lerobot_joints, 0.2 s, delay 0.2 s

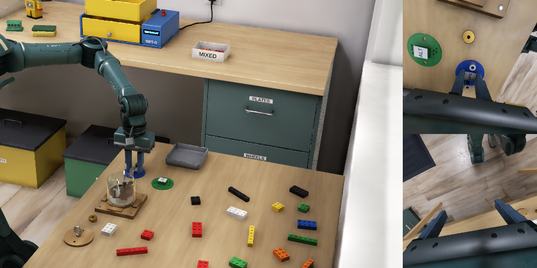R joints 97 64 -83 129 -79 98 -115, 341 -239 165, 0 0 -100, 0 100 0, 110. L joints 84 58 -96 94 -94 79 -43, 476 322 16, 0 1 -100, -99 -17 0, 23. Torso joints 280. Base. Camera 1274 -1007 946, -36 81 -46, 90 43 5
{"right_j1.pos": 97.1, "right_j2.pos": 64.5, "right_j3.pos": -83.1, "right_j4.pos": 128.9, "right_j5.pos": -79.2, "right_j6.pos": 98.3, "right_j7.pos": -114.6, "right_grip.pos": 100, "left_j1.pos": 83.9, "left_j2.pos": 58.0, "left_j3.pos": -96.3, "left_j4.pos": 94.3, "left_j5.pos": -94.4, "left_j6.pos": 79.1, "left_j7.pos": -43.3, "left_grip.pos": 21, "t1.pos": 279.8, "forward.pos": 0.0, "left.pos": 0.0, "turn_left.pos": 0.0}

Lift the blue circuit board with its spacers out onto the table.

{"right_j1.pos": 97.1, "right_j2.pos": 64.4, "right_j3.pos": -83.1, "right_j4.pos": 128.9, "right_j5.pos": -79.2, "right_j6.pos": 98.4, "right_j7.pos": -114.6, "right_grip.pos": 100, "left_j1.pos": 83.8, "left_j2.pos": 58.0, "left_j3.pos": -96.4, "left_j4.pos": 94.3, "left_j5.pos": -94.4, "left_j6.pos": 79.0, "left_j7.pos": -43.2, "left_grip.pos": 34, "t1.pos": 279.6, "forward.pos": -0.1, "left.pos": 0.1, "turn_left.pos": 0.0}
